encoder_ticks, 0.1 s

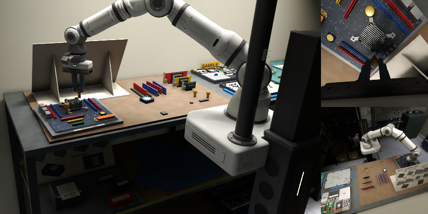R joints -43 54 66 -1 60 -95, 563 466 951, 0 -1 -100, 66 75 -1, 18. Torso joints 554. Base. Camera -696 832 1430, 78 -48 -39, -50 -86 6
1559,2665,2797,2042,2732,965,18,554,0,0,2048

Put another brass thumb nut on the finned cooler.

1559,2667,2798,2042,2729,965,14,554,0,0,2048
